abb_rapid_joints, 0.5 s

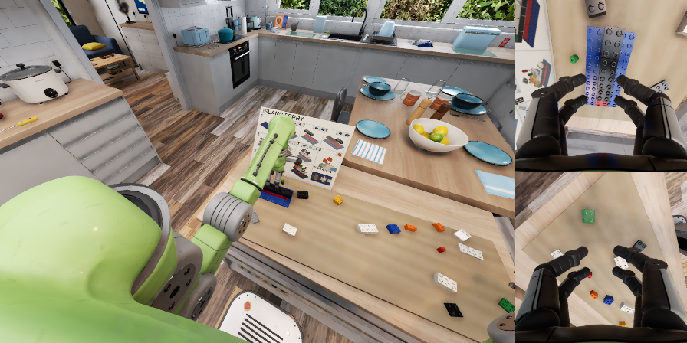R joints 40 26 73 12 121 146 -70, 487 -543 151, 0 0 -100, -87 49 0, 36, tips 18 -26 146, 18 26 147, -18 26 147, -18 -26 147. L joints -2 -1 90 23 58 -146 70, 545 186 106, 0 1 -100, -99 -17 0, 43, tips 18 30 147, 18 -30 146, -18 -29 147, -18 30 147. Torso joints 706. Base. Camera 103 35 670, 59 31 -75, 46 -89 0
T_ROB_R: MoveAbsJ [40.4,26.4,73.0,12.3,121.5,145.9,-69.8], vmax, fine, tool0;
T_ROB_R: g_MoveTo 35.9;
T_ROB_R: Set_thumb [18.5,-26.0,146.3];
T_ROB_R: Set_index [18.4,26.0,146.6];
T_ROB_R: Set_middle [-18.4,25.5,146.8];
T_ROB_R: Set_ring [-18.4,-25.7,146.6];
T_ROB_L: MoveAbsJ [-1.5,-1.0,90.3,22.7,58.3,-146.1,70.0], vmax, fine, tool0;
T_ROB_L: g_MoveTo 43.3;
T_ROB_L: Set_thumb [18.3,29.7,146.9];
T_ROB_L: Set_index [18.4,-29.6,146.4];
T_ROB_L: Set_middle [-18.4,-29.3,146.5];
T_ROB_L: Set_ring [-18.4,29.8,146.6];
Set_torso [705.6];
Set_base [0.0,0.0,0.0];

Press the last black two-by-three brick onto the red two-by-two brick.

T_ROB_R: MoveAbsJ [40.4,26.3,73.2,12.2,121.4,146.0,-69.9], vmax, fine, tool0;
T_ROB_R: Set_thumb [18.5,-25.6,146.4];
T_ROB_R: Set_index [18.4,26.3,146.7];
T_ROB_R: Set_middle [-18.4,25.9,146.9];
T_ROB_R: Set_ring [-18.4,-26.0,146.7];
T_ROB_L: MoveAbsJ [-13.0,11.1,79.1,16.2,50.3,-134.7,83.5], vmax, fine, tool0;
T_ROB_L: Set_thumb [18.3,30.3,146.5];
T_ROB_L: Set_index [18.4,-30.5,147.1];
T_ROB_L: Set_middle [-18.4,-29.7,146.6];
T_ROB_L: Set_ring [-18.4,30.0,146.6];
Set_base [0.0,0.1,0.0];
